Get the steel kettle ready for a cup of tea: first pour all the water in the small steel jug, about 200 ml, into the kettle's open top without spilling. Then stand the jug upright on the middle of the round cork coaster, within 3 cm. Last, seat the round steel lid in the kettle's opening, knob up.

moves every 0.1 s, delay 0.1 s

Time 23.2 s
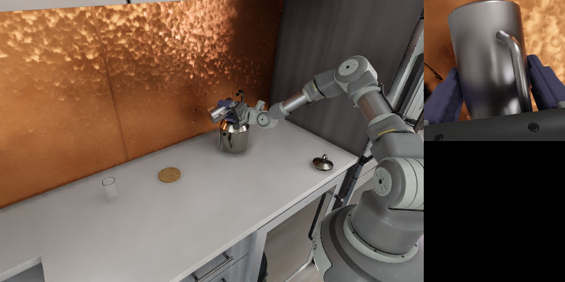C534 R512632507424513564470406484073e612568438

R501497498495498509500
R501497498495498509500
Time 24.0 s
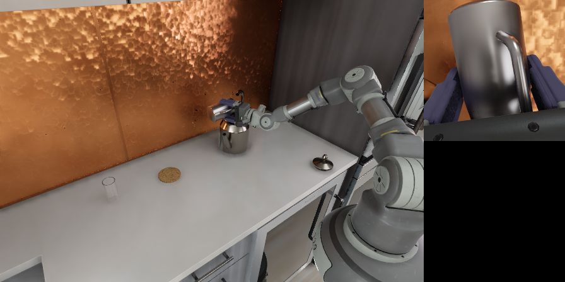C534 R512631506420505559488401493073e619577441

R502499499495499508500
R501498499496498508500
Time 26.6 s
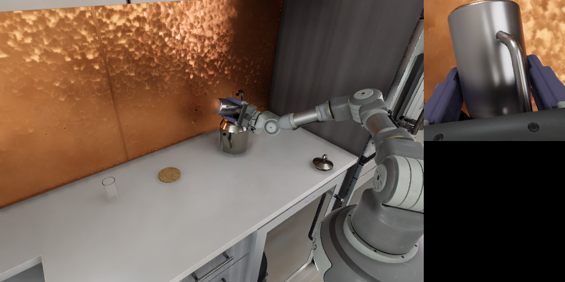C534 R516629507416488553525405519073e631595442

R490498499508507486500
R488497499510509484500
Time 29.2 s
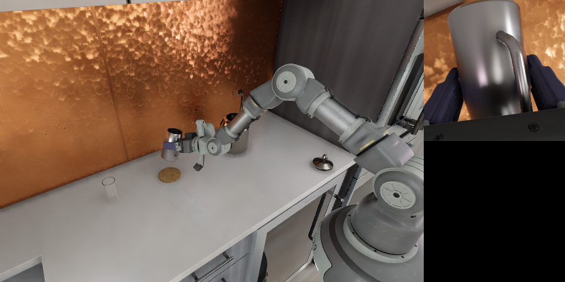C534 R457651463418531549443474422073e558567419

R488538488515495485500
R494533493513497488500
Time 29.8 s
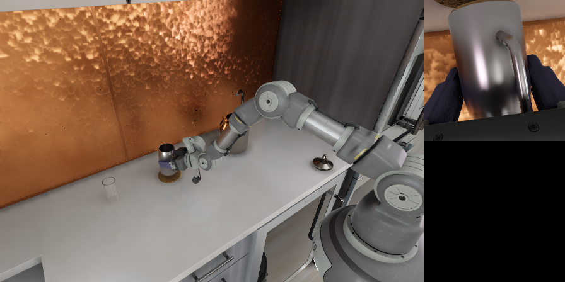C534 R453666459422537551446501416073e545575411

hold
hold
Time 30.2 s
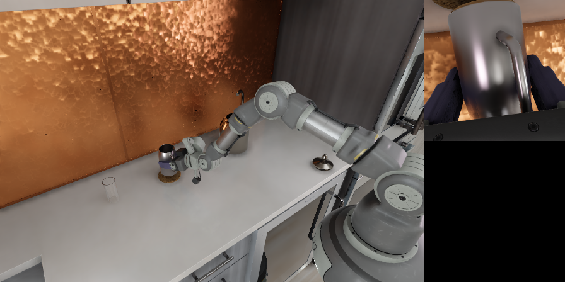C534 R453666459422537551446501416073e545576411

hold
hold
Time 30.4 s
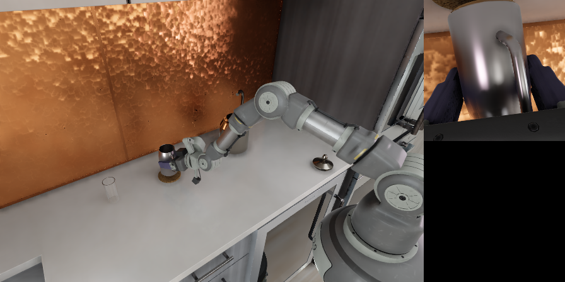C534 R453666459422537551446501416073e545576411

hold
hold
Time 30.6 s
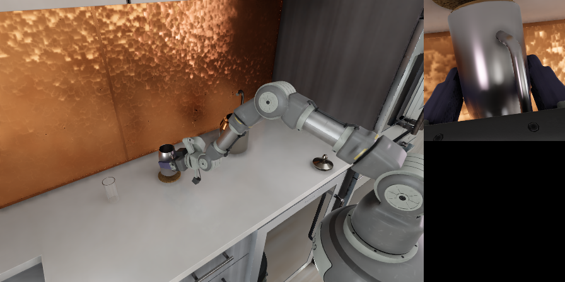C534 R453666459422537551446501416073e545576411

hold
hold
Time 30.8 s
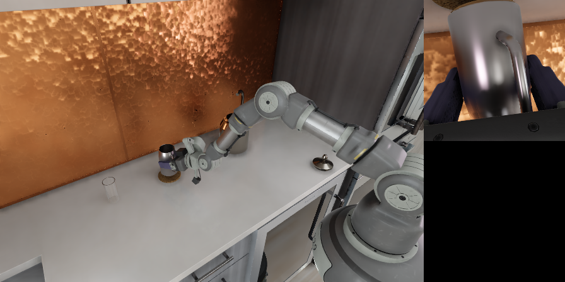C534 R453666459422537551446501416073e545576411

hold
hold
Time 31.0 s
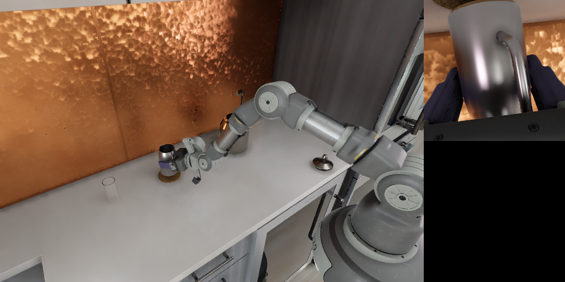C534 R453666459422537551446501416073e545576411

hold
hold
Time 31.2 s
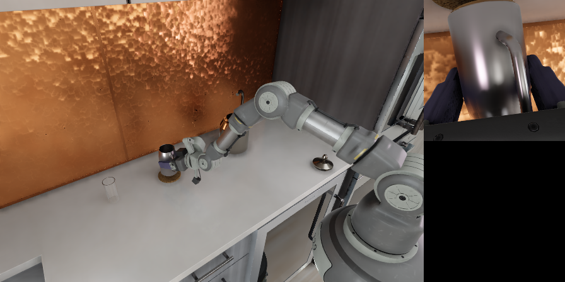C534 R453666459422537551446501416073e545576411

R500502500
R500505500
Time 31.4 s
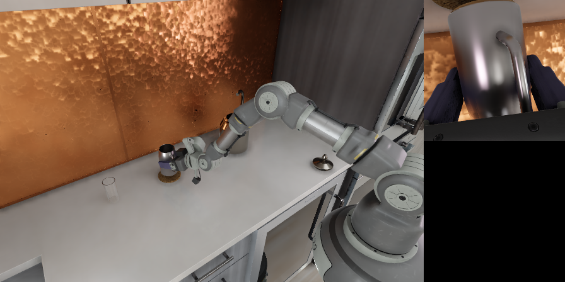C534 R453666459422537551446501416073e545576411

R500508500
R500509500
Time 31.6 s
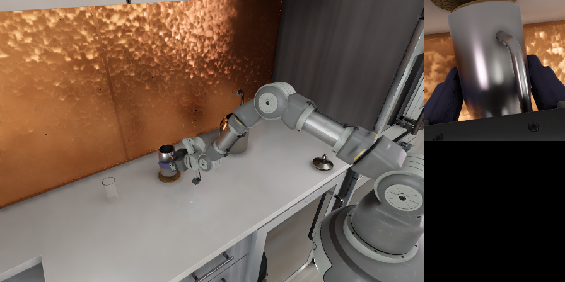C534 R453668459422537551446501416073e545577411

R500509500
R500509500500500500521
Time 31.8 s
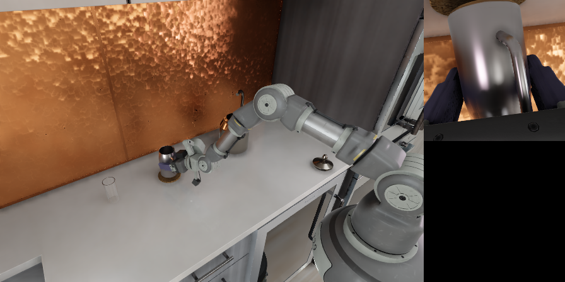C534 R453669459422537551446501416073e544579411

hold
hold
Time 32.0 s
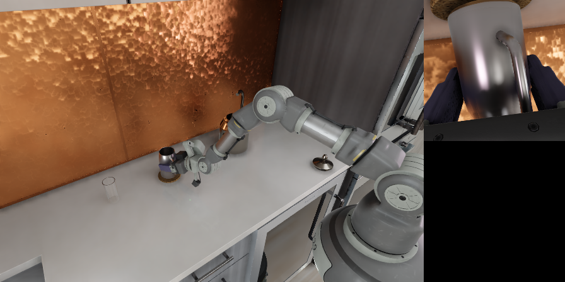C534 R453671459422538551446501416073e544580411

hold
hold
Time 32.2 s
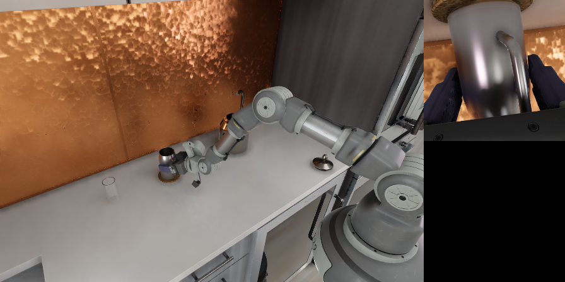C534 R453671459422537551446501416094e544580411

hold
hold
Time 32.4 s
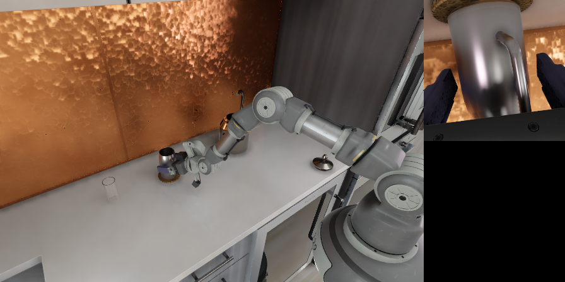C534 R453671459422537551446501416094e544580411

hold
R508495494
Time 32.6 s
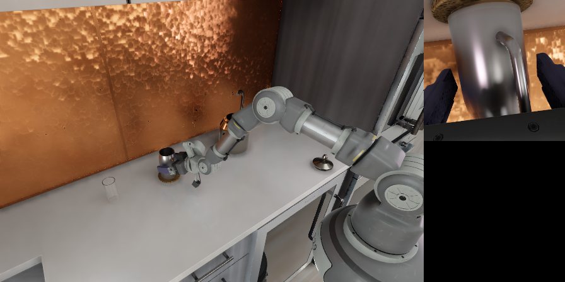C534 R453671459422537551446501416094e544580411

R518489489
R531480480
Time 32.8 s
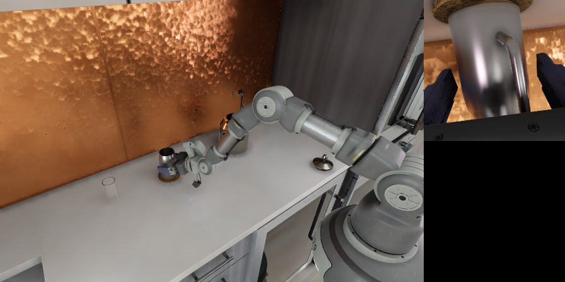C534 R454670458422537551446501416094e544579411

R542474475
R552470473
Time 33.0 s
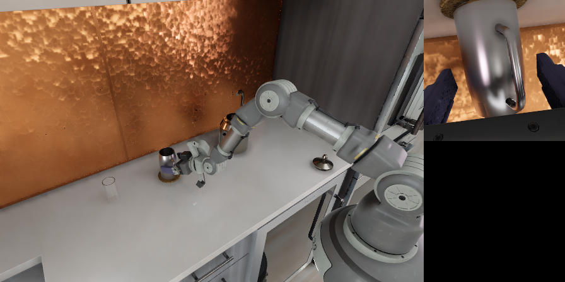C534 R461666454422537551446501416094e547571411

R559468475499499499495
R565470481
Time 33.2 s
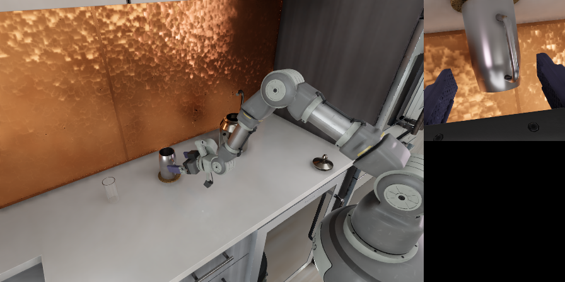C534 R470661449422538551446501416094e551563410

R569473488499498500491e539457507
R572476494498498500500e543462510
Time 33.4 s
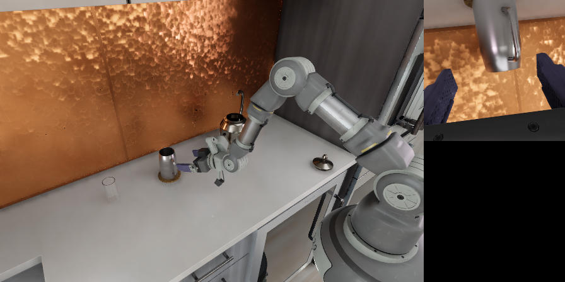C534 R478658447422538550446501416094e553559410

R573478497498498500487e545465510
R573479498498498500500e545468508
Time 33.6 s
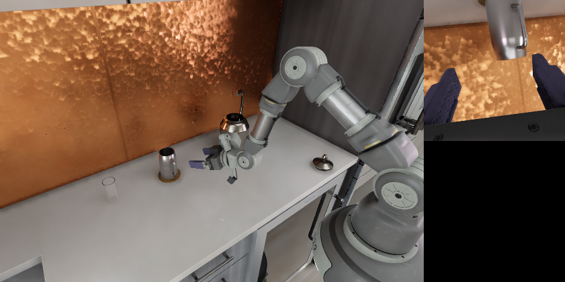C534 R492653446422539549447500415081e563550412

R574482498498498500497e545472507
R575485500e546475507
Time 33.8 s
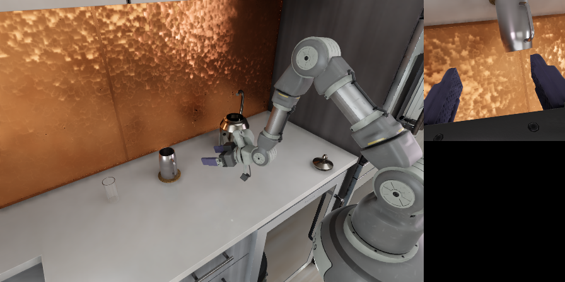C534 R504650446421539548448499415078e570545413

R576487501498498499496e546479506
R576489502e547481506
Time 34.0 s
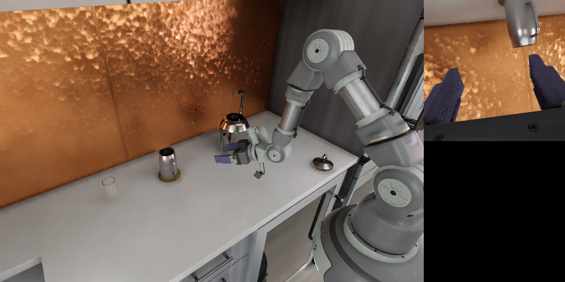C534 R513648446421540547448499414073e574543413

R576490502e547484506
R576493503499499500500
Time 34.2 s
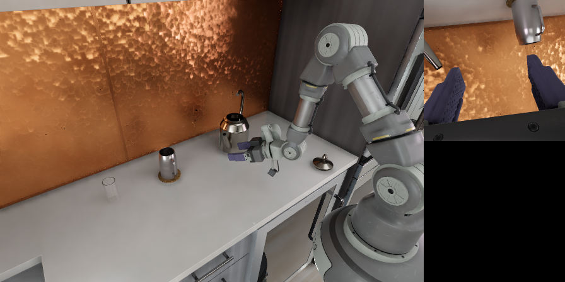C534 R528646446421541546449499414074e585538415

R577496504499499499495
R577499506
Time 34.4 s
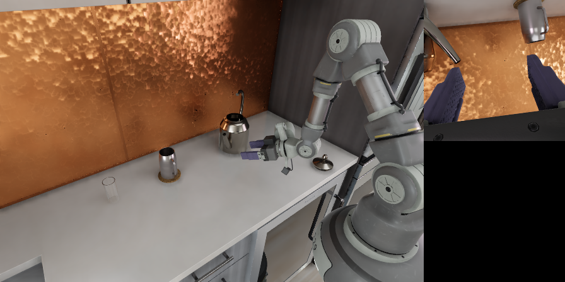C534 R537645446421541546449498414068e589537415

R577502507499500499500
R577504508
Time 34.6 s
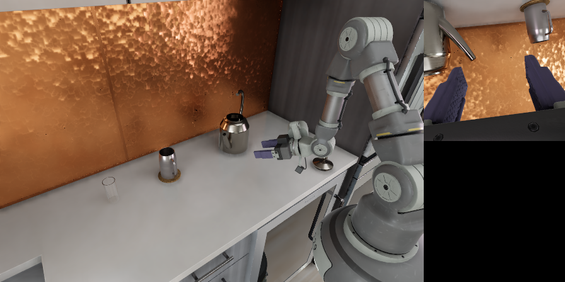C534 R549645447421542545450498414069e596536416

R577506509498500499496
R577509510
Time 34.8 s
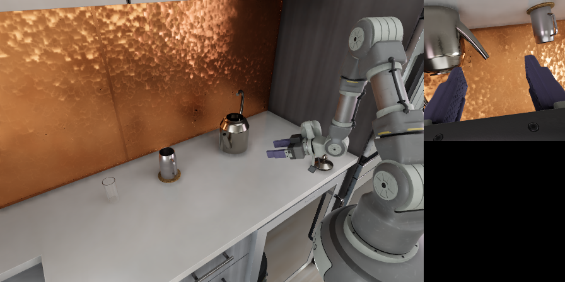C534 R561646448421542545449498414064e603536418

R576512511499501499500
R576515512
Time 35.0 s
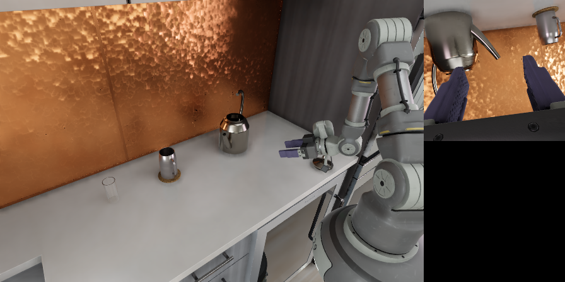C534 R573647450421543545450497414065e611537419

R575517513500502498497
R574520514499502498500
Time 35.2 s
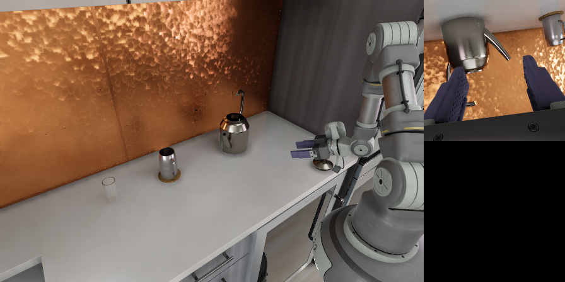C534 R588650452422543546449498414062e621541422

R573522514499502498500
R572524516500502498500
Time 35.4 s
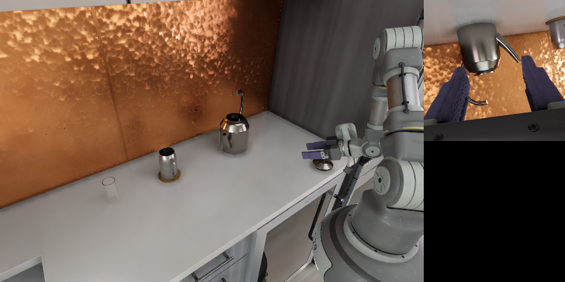C534 R600653455423544546448498415062e627545424

R571526516500502498500
R570528517500503498500
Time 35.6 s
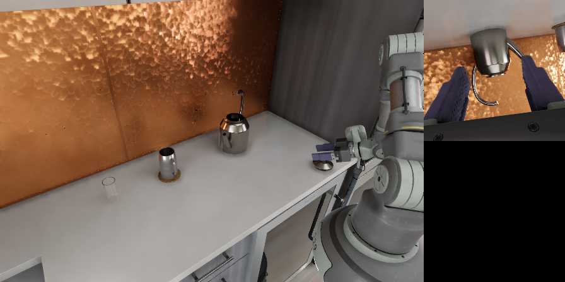C534 R609656457424545547447498415062e630547425

R568530518500503498500
R565531518500503498500
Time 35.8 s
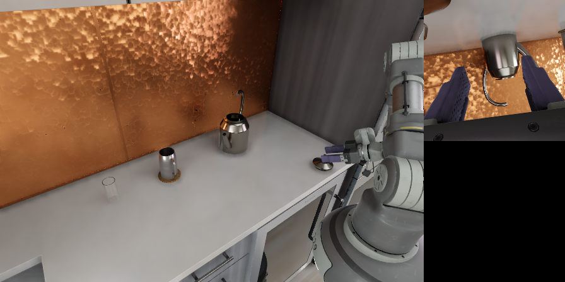C534 R623662460425545548446498416062e639556427

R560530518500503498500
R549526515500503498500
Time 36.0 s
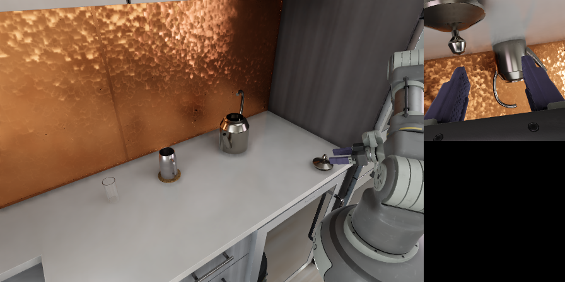C534 R630666462425546548445499416062e642559428

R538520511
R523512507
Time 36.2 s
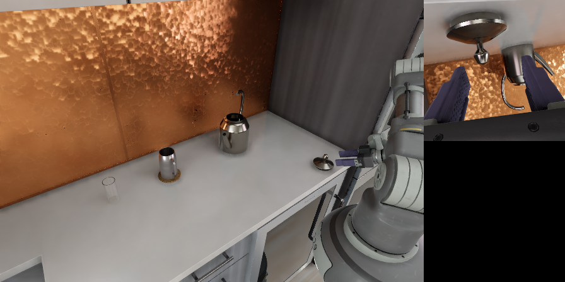C534 R640671465426547549444499417062e648567429

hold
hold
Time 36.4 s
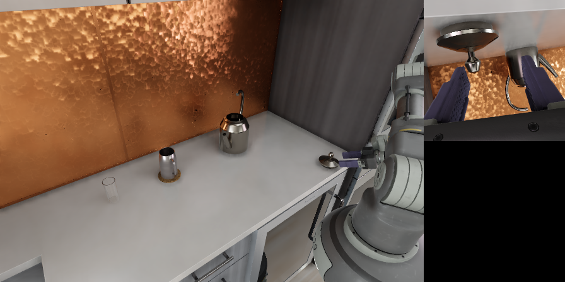C534 R642672465427547549444499417062e649568429

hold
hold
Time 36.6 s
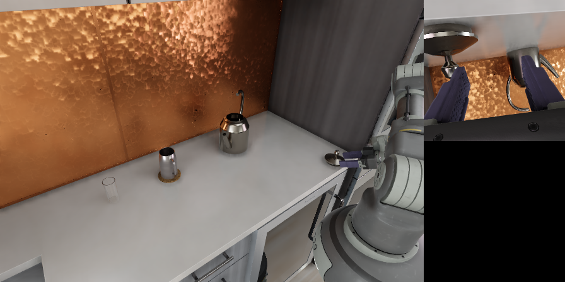C534 R643672466427547550443500418062e650569429

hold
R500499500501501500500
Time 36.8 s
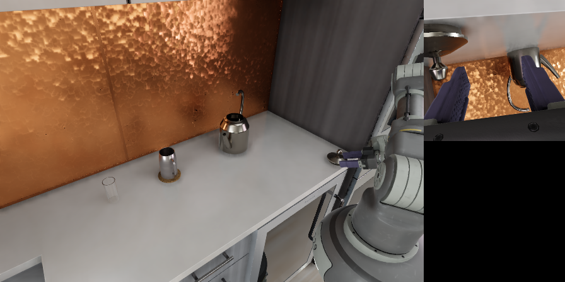C534 R643672466427547550443500418062e650568429

R502500501500504500500
R505500503500508500500
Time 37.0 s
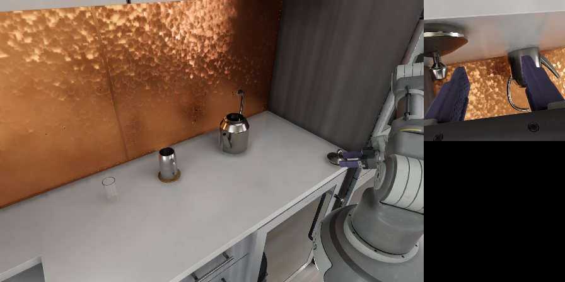C534 R643672466428547551443500418062e650568429

R508500506500513500500
R511500508500518500500
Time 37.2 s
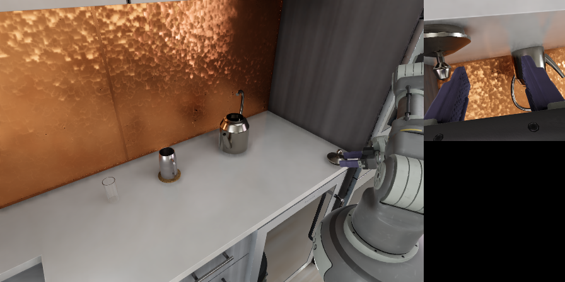C534 R644673466430547554439500421062e650568429

R514500510500522500500
R516501510500525500500
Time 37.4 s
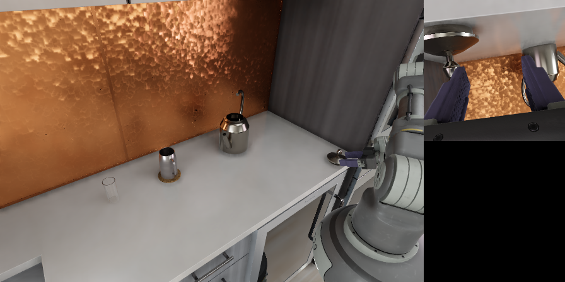C534 R645673468436547560431500427062e650567428

R516501510500526500500
R516501511500525499495
